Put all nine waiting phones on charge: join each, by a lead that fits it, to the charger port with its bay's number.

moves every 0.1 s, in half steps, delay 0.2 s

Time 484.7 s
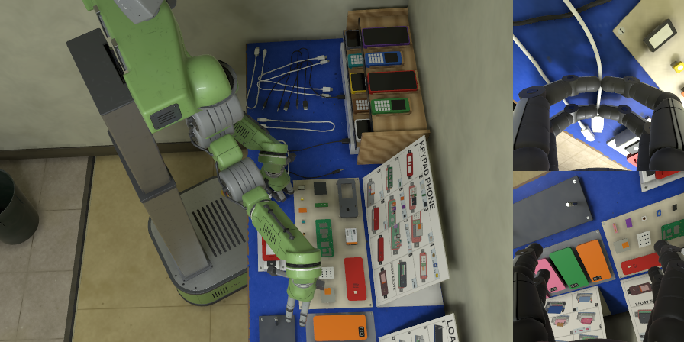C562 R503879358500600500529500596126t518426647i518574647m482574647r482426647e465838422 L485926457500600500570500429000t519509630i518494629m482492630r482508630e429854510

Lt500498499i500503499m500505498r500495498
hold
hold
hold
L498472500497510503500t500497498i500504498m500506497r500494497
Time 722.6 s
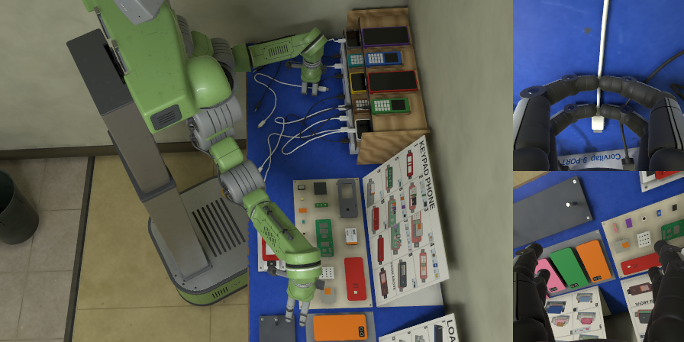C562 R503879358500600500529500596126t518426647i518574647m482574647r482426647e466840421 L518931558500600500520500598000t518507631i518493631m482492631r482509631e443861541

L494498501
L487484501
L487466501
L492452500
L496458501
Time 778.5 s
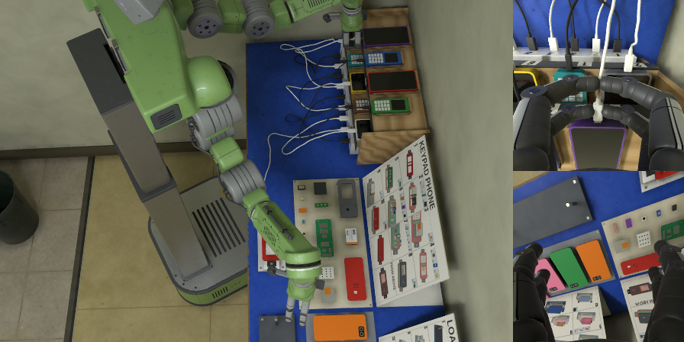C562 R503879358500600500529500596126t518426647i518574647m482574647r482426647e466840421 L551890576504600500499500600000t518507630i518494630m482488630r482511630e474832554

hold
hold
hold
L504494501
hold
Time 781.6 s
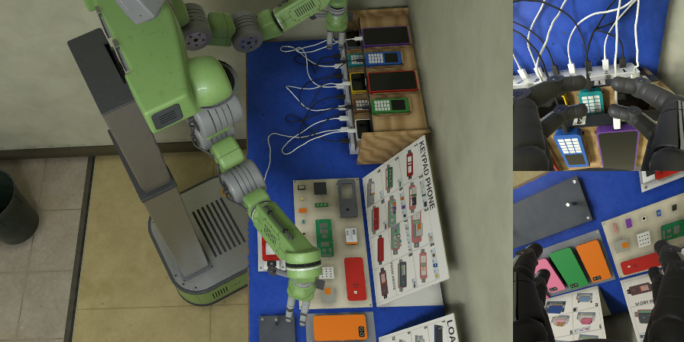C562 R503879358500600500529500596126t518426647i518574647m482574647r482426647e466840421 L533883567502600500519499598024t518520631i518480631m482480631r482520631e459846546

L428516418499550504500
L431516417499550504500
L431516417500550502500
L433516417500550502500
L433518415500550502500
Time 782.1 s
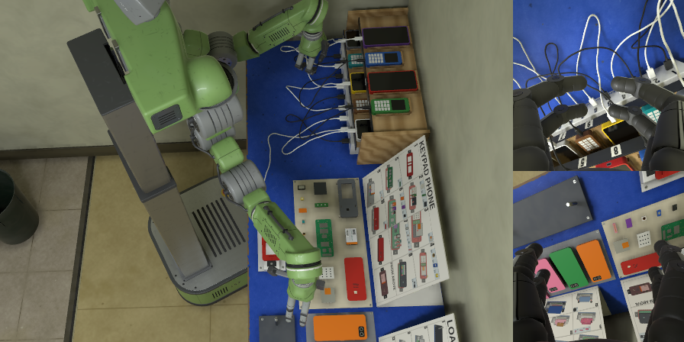C562 R503879358500600500529500596126t518426647i518574647m482574647r482426647e466840421 L514886545501600500560499580024t518520631i518480631m482480631r482520631e440853535

L437522414500550502500
L440528413500550502500
L444534411498550502500
L449538410498548502500
L455544410500548502500
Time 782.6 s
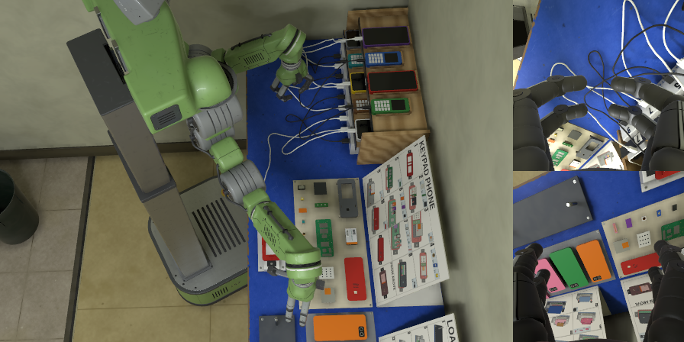C562 R503879358500600500529500596126t518426647i518574647m482574647r482426647e466840421 L498892521501600501590498544024t518520631i518480631m482480631r482520631e424858529

L459548409500546502500
L462552407498546502500
L463554410498546500500
L465554410498546500500
L465552408498544500500
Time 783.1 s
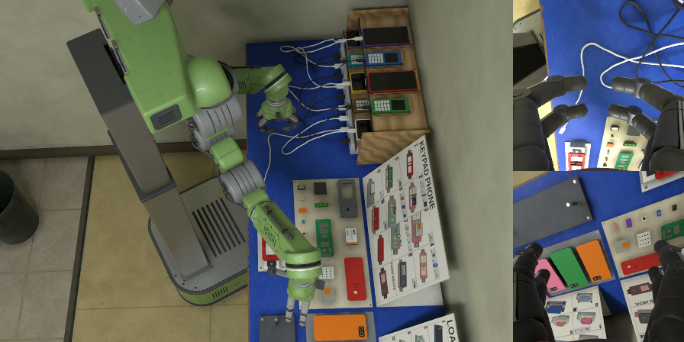C562 R503879358500600500529500596126t518426647i518574647m482574647r482426647e466840421 L486905496500600501600500501025t518520631i518480631m482480631r482520631e418864526

L465556408498542500500
L466558414498538500500
L468554431496526499500
L474544451496514499500
L485526474
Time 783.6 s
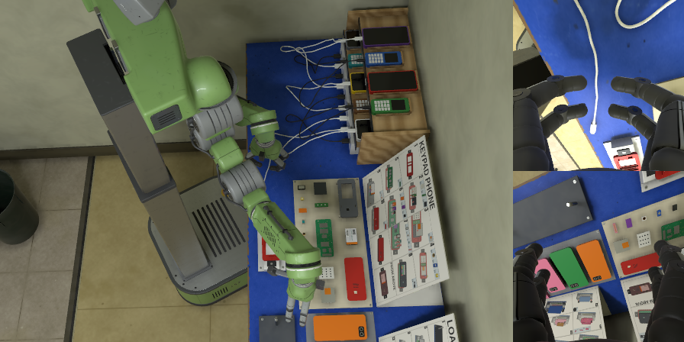C562 R503879358500600500529500596126t518426647i518574647m482574647r482426647e466840421 L477920472500600502593500464025t518520631i518480631m482480631r482520631e419867521

L495508493
Le502468500
hold
Le502468498
hold
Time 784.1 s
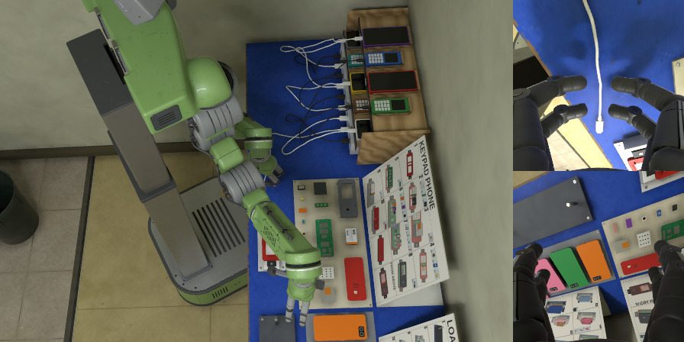C562 R503879358500600500529500596126t518426647i518574647m482574647r482426647e466840421 L475925467501600500592499460025t518520631i518480631m482480631r482520631e418867520

L495502493t500498499i500502499m500502499r500498499
L491508477t500494498i500508497m500508497r500492497
L486510464t500498499i500502499m500502499r500498499
L483510457500498500500t500495498i500507497m500507497r500493497
L484512462t500501502i500498502m500498502r500502502
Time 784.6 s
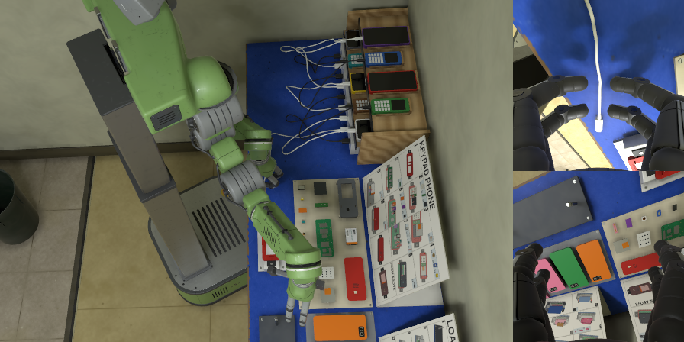C562 R503879358500600500529500596126t518426647i518574647m482574647r482426647e466840421 L474926464501600500592499460017t518517629i518484629m482484629r482516629e419867518

L486516470t500501502i500498502m500498502
L490518481498498500500
L494520490t500501500
L497514497
L498506502
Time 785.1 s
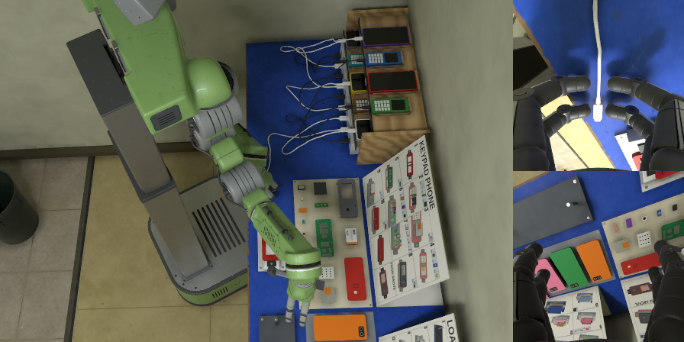C562 R503879358500600500529500596126t518426647i518574647m482574647r482426647e466840421 L471931455501600500592500462018t518517631i518483631m482483630r482517631e421867514

Lt500495500i500505500m500504500r500495500
hold
Lm500504500
Lt500497501i500504501m500504501r500496501
Li500504501m500499501r500500501
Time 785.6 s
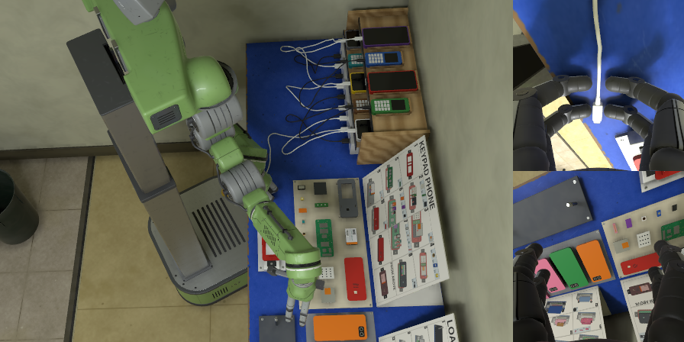C562 R503879358500600500529500596126t518426647i518574647m482574647r482426647e466840421 L471931455501600500592499462010t518512630i518487630m482486630r482513630e421867514

Lt500497500i500504500r500501500
Lt500496500i500505500
Li500505500
Lt500497501
Lt500496500i500505500
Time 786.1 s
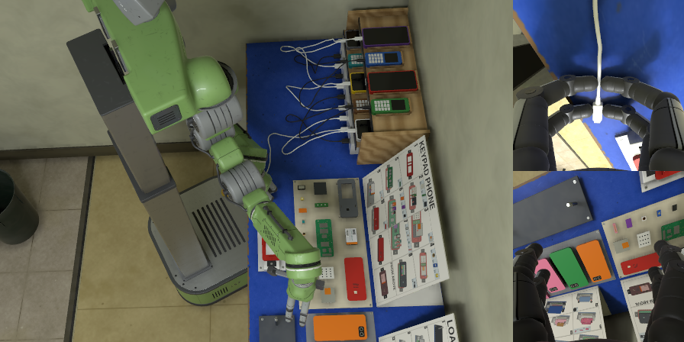C562 R503879358500600500529500596126t518426647i518574647m482574647r482426647e466840421 L471931455501600500592499462000t518508630i518493630m482486630r482513630e421867514

Lt500501500i500501500
Lt500496497i500508496m500508497r500493497
Lt500491494i500514491m500515492r500485492
Lt500487491i500519486m500519488r500481488
L497498503500500502500i500518487m500517489
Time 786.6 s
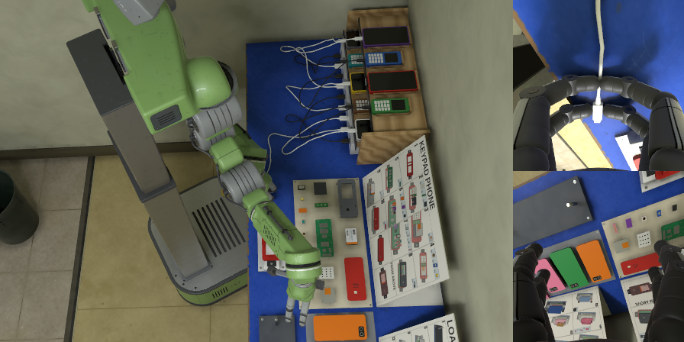C562 R503879358500600500529500596126t518426647i518574647m482574647r482426647e466840421 L471931455501600500592499462000t518508630i518494630m482488630r482512630e421867514

L497484503r500483489
L500466502i500518487
L500454502m500518489
L498460502r500482489
L498480502
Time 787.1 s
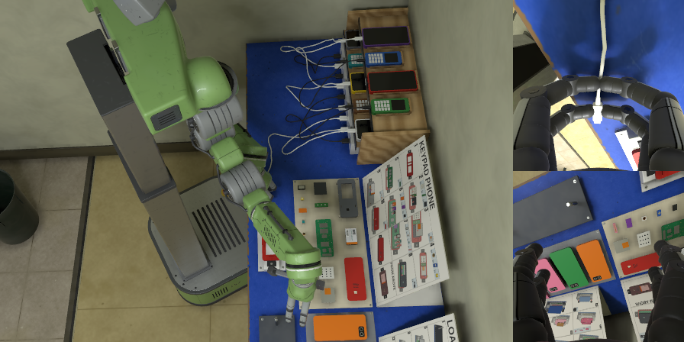C562 R503879358500600500529500596126t518426647i518574647m482574647r482426647e466840421 L471927455500600500592499462000t518507630i518494630m482488630r482511629e421866515

Li500519487
hold
hold
L503474521500492500500
L507448543500482500500
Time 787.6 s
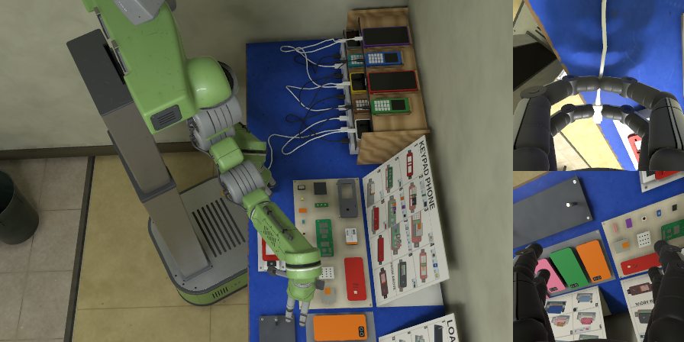C562 R503879358500600500529500596126t518426647i518574647m482574647r482426647e466840421 L470923455500600500592500462000t518507630i518494630m482488630r482511630e421866514

L509428561500472500500
L512418574502462500500
L516418582502450500500
L521426587502440500500
L523438587502434502500
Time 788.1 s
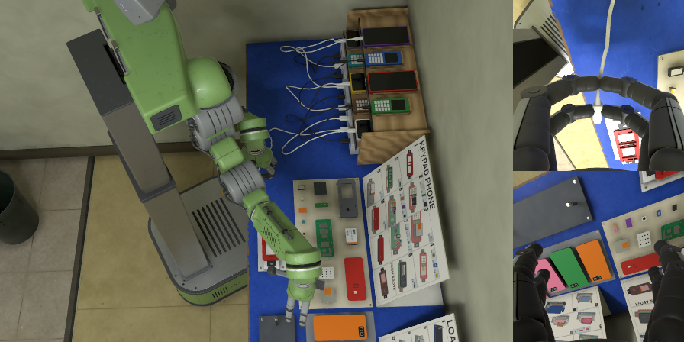C562 R503879358500600500529500596126t518426647i518574647m482574647r482426647e466840421 L473906469501600499599499485000t518507630i518494630m482488630r482511630e418864521

L524448585502430502500
L526452586502426500500
L528456584502424500500
L541460583502426500500
L553466582502428500500
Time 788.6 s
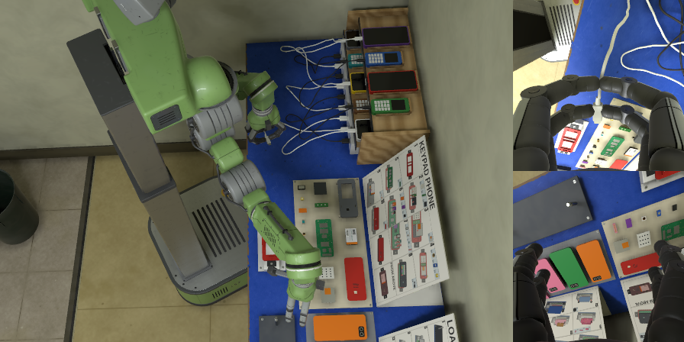C562 R503879358500600500529500596126t518426647i518574647m482574647r482426647e466840421 L480891492501600499588500548000t518507630i518494630m482488630r482511630e416856527

L569476577502432500500
L580486571502438500500
L589494567502444500500
L592500564502448498500
L595502560500450498500
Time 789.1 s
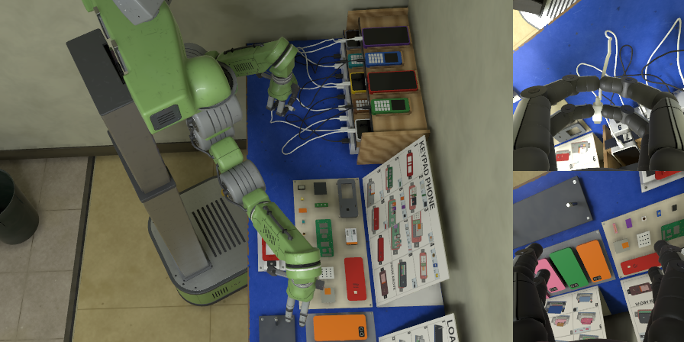C562 R503879358500600500529500596126t518426647i518574647m482574647r482426647e466840421 L498884513500600499542501591000t518507630i518494630m482488630r482511630e430849528

L598502557501452496500
L602506550501464494500
L604514540501476494500
L604520530502488492500
L598520518500496490500
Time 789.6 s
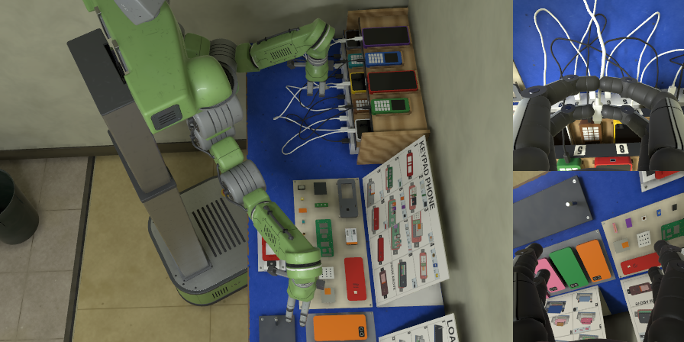C562 R503879358500600500529500596126t518426647i518574647m482574647r482426647e466840421 L525886527500600500503500600000t518507630i518494630m482488630r482511630e455849531

L578512509
L552504504
L524500501
hold
L498498500
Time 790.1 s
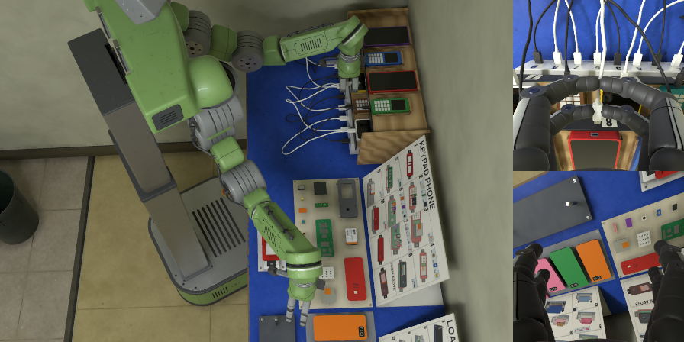C562 R503879358500600500529500596126t518426647i518574647m482574647r482426647e465840421 L547890531503600500499500600000t518507630i518494630m482488630r482511630e469842532

L498498500e492472500
L498500500500500498500
hold
hold
hold
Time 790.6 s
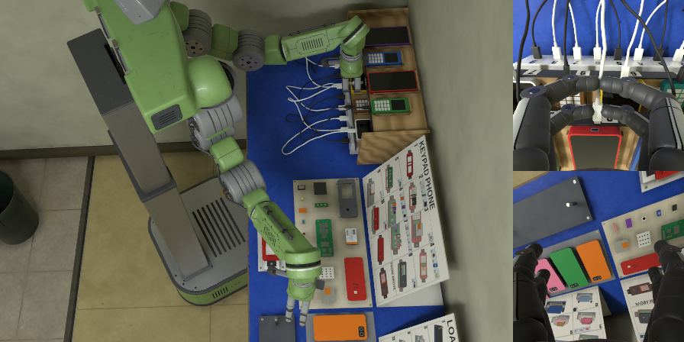C562 R503879358500600500529500596126t518426647i518574647m482574647r482426647e466840421 L547890531505600500499500600000t518507630i518494630m482488630r482511630e468843532

L505494497
L513492495
L513496497
L510500500
L508502502
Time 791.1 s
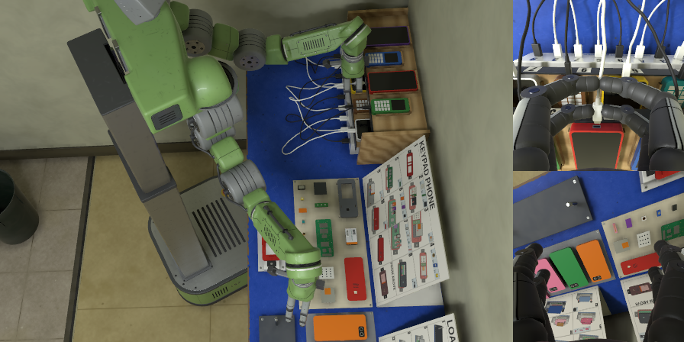C562 R503879358500600500529500596126t518426647i518574647m482574647r482426647e466840421 L549890530504600500499500600000t518507630i518494630m482488630r482511630e470840531

L506502501
hold
hold
hold
hold
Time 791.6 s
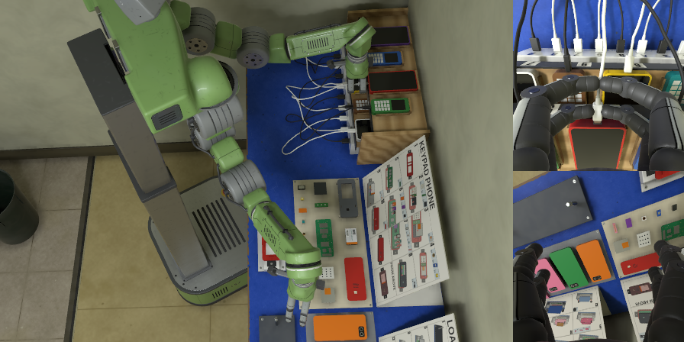C562 R503879358500600500529500596126t518426647i518574647m482574647r482426647e466840421 L551890530504600500499500600000t518507630i518494630m482488630r482511630e472839531

hold
L502498500
L506496501
L508496502
L512494503
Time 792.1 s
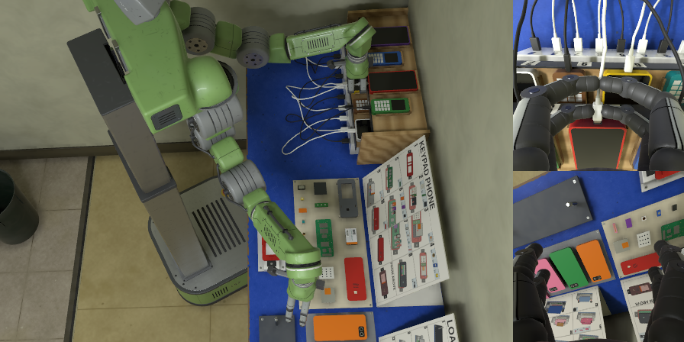C562 R503879358500600500529500596126t518426647i518574647m482574647r482426647e466840421 L551890530504600500499500600000t518507630i518494630m482488630r482511630e472839531

L514494501
L516494502
hold
hold
hold
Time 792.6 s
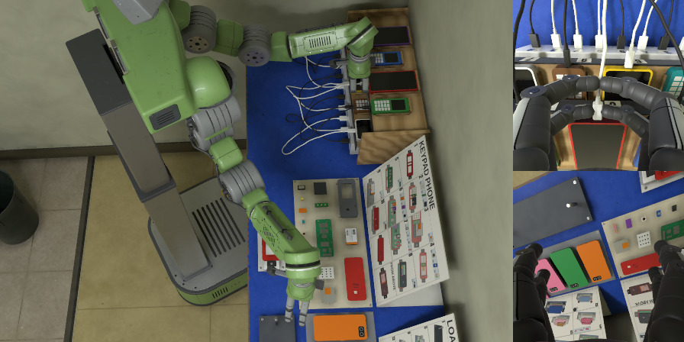C562 R503879358500600500529500596126t518426647i518574647m482574647r482426647e466840421 L553890530504600500499500600000t518507630i518494630m482488630r482511630e474836531

L499498504
L492498506
L493500505t500493494i500512491m500513492r500488492
L493500503t500503498i500499497m500503498r500498498
Lt500509500i500489500m500495501r500506501
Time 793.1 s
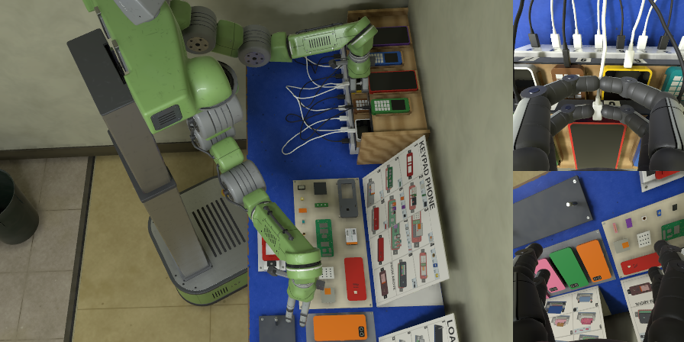C562 R503879358500600500529500596126t518426647i518574647m482574647r482426647e466840421 L553890531505600500499500600000t518507630i518494630m482488630r482511630e473838532

Lt500510501i500487501m500494501r500507501
Lm500494501r500507501
Li500496500m500497500r500503500
Li500499500m500499500
L496494501m500501500
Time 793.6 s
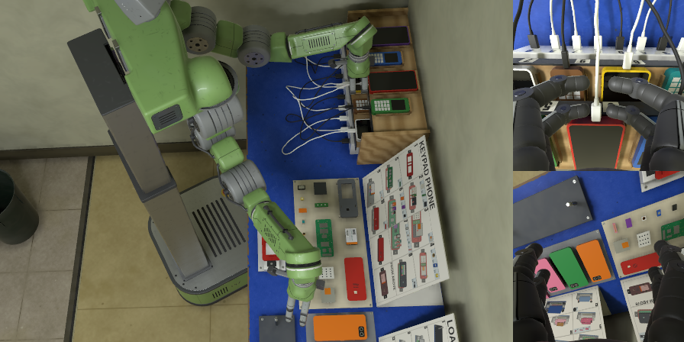C562 R503879358500600500529500596126t518426647i518574647m482574647r482426647e466840421 L552890531505600500499500600020t518518631i518482630m482482631r482518631e473838532

L492476500
L484458500t500502500i500497500m500498500r500503500
L471452500t500508500i500492500m500492500r500508500
L456456502500500498500t500513500i500487500m500486500r500513500
L431468507500500490500t500514505i500484507m500483507r500516507
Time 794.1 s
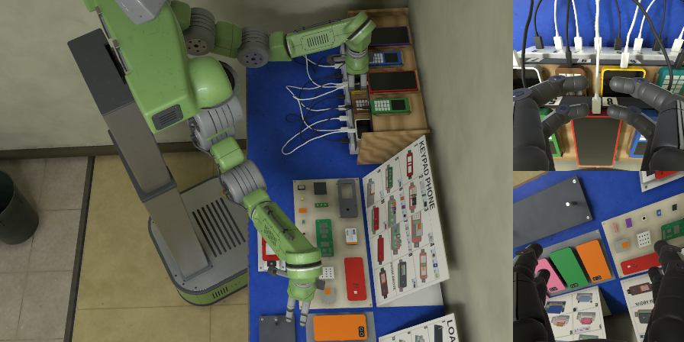C562 R503879358500600500529500596126t518426647i518574647m482574647r482426647e466840421 L549883531505600500499500600027t518522631i518479630m482479631r482521630e471839532

L408480510500498482500t500514512i500482515m500482515r500518515
L393490513499498477500t500518515i500483514m500483514r500517514
L390496514499498477500t500518510i500483508m500483508r500517508
L392500515501496478500t500518504i500484503m500484503r500516503
L394500515501496476500t500517500i500483500m500483500r500517500
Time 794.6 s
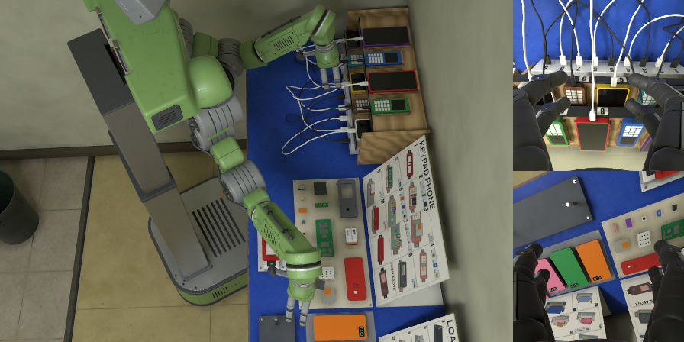C562 R503879358500600500529500596126t518426647i518574647m482574647r482426647e466840421 L526878533523597500498500600081t518549646i518452646m482451646r482548646e445856533

L394500515501496476500t500517500i500482500m500483500r500518500
L392500515501496476500i500485500m500485499r500515500
L392500515501498476500t500507500
L395498513501498476500t500504500
L411498511501498480500
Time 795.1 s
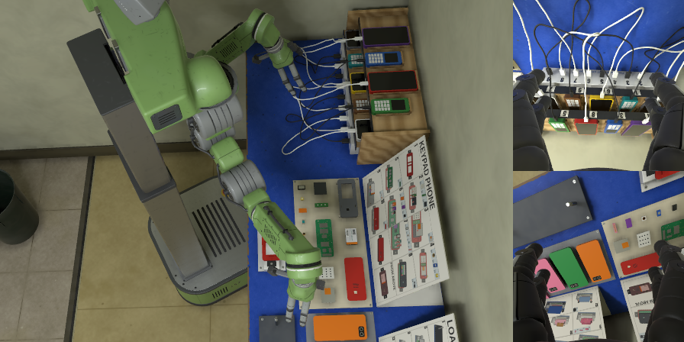C562 R503879358500600500529500596126t518426647i518574647m482574647r482426647e466840421 L499877537546589502495500600126t518571647i518426647m482427646r482574647e408868532

L434498510502498484500
L464500506e434486491
L487500503500498498500
hold
L500502500500500500500
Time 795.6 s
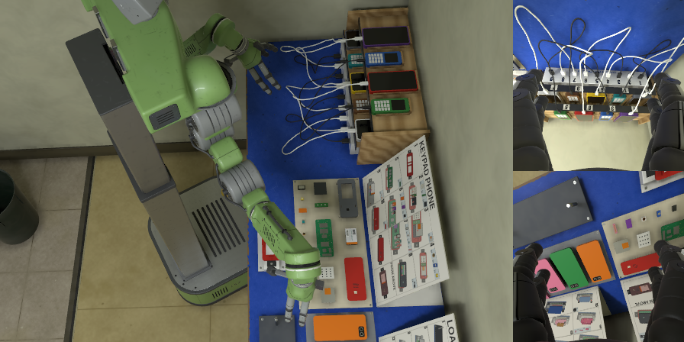C562 R502879358500600500529500596126t518426647i518574647m482574647r482426647e466840421 L484876539557582504493500600126t518574647i518426647m482426646r482574647e385866530

hold
hold
hold
hold
L500500502
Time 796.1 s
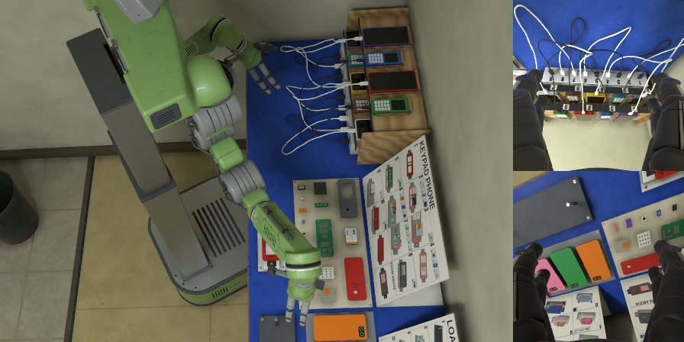C562 R503879358500600500529500596126t518426647i518574647m482574647r482426647e466840421 L484877539557582504493500600126t518574647i518426647m482426646r482574647e384866530

hold
hold
hold
hold
hold
hold
